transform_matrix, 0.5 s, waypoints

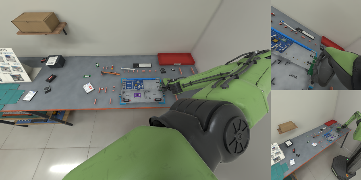R 326 -429 65, 5 1 -100, 79 -61 3, 4, tips 18 33 107, 19 58 109, 6 45 63, -10 43 55. Base. Camera 107 -37 689, 44 -27 -86, -53 -85 0
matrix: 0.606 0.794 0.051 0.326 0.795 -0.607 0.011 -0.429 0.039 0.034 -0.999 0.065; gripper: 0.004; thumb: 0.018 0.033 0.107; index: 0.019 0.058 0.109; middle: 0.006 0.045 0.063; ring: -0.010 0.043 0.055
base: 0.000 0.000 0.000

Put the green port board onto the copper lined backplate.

matrix: 0.545 0.837 0.050 0.376 0.837 -0.546 0.036 -0.454 0.057 0.023 -0.998 0.070; gripper: 0.000; thumb: 0.018 0.040 0.103; index: 0.020 0.050 0.104
